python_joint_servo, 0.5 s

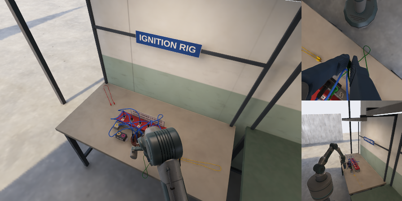R joints -22 50 103 -15 34 35, 530 159 129, -4 -17 -98, -1 98 -17, 8. Torso joints 330. Base. Camera 70 152 1179, 70 5 -71, 8 -100 2
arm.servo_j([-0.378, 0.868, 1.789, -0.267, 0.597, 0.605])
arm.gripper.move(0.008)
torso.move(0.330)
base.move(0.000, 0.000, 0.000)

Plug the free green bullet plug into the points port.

arm.servo_j([-0.405, 0.945, 1.710, -0.415, 0.347, 1.044])
arm.gripper.move(0.000)
